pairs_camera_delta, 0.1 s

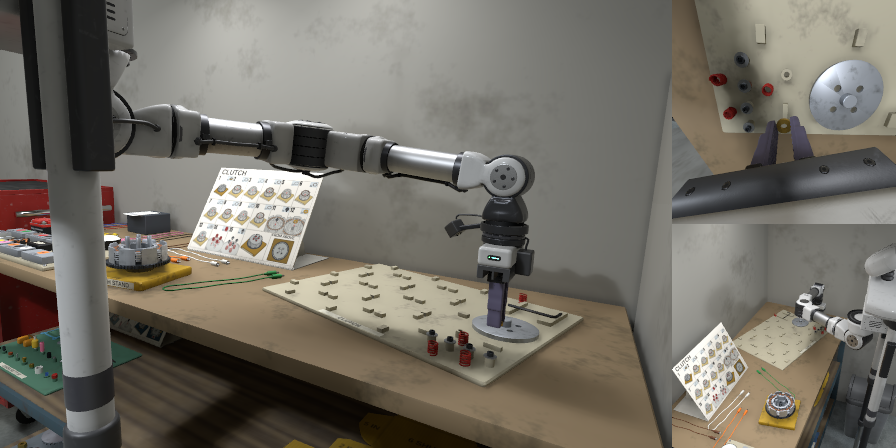R 257 148 679, -3 99 15, 53 -11 84, 19. Base. Camera 299, 4 -99 -14

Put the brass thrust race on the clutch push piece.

position x=-21 y=-46 z=+6 rotation rx=-0.4 ry=-1.0 rz=+0.0 grip=-5 | base forward=+0 left=+0 turn_left=+0.0
